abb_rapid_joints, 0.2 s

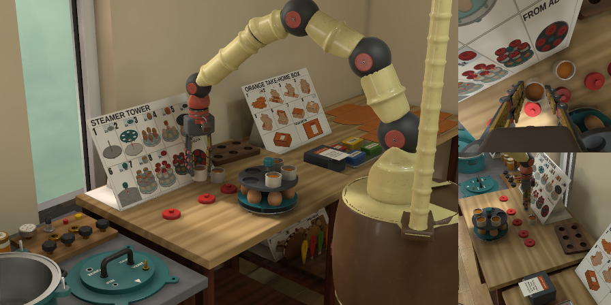R joints 15 27 27 77 1 48 39, 662 -163 78, 0 1 -100, -81 -59 0, 48. Torso joints 226. Base. Camera 75 1824 928, 22 -91 -36, -97 -24 0
MoveAbsJ [14.7,27.1,27.5,76.9,0.5,48.2,38.9], vmax, fine, tool0;
g_MoveTo 48.1;
Set_torso [225.9];
Set_base [0.0,0.0,0.0];

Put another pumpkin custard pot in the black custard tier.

MoveAbsJ [14.4,23.2,27.4,79.6,0.6,49.6,34.1], vmax, fine, tool0;
g_MoveTo 42.4;
Set_base [0.0,-0.1,0.0];
